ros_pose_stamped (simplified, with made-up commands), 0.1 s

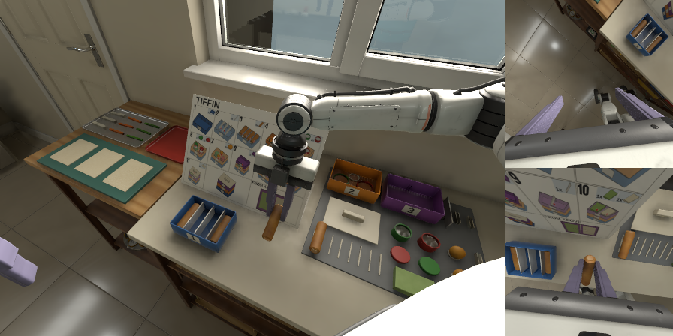R 419 -223 113, -10 12 -99, -76 -65 0, 26. L 362 251 295, 0 0 -100, 0 -100 0, 128. Base. Head -24 44. Camera 145 -33 585, 66 -29 -70, -41 -91 0
right_pose: {position: {x: 0.4194, y: -0.2229, z: 0.1132}, orientation: {x: -0.906, y: 0.417, z: 0.071, w: 0.031}}
right_gripper: {position: 0.0255}
left_pose: {position: {x: 0.3623, y: 0.2508, z: 0.2951}, orientation: {x: -1.000, y: 0.000, z: 0.000, w: 0.001}}
left_gripper: {position: 0.1280}
base: {forward: 0.0000, left: 0.0000, turn_left: 0.000}
head: {pan: -0.418, tilt: 0.769}

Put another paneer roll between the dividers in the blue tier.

right_pose: {position: {x: 0.4406, y: -0.1939, z: 0.1213}, orientation: {x: -0.907, y: 0.417, z: 0.054, w: 0.027}}
right_gripper: {position: 0.0253}
left_pose: {position: {x: 0.3623, y: 0.2512, z: 0.2946}, orientation: {x: -1.000, y: 0.000, z: 0.000, w: 0.000}}
base: {forward: 0.0001, left: 0.0000, turn_left: 0.000}
head: {pan: -0.416, tilt: 0.768}
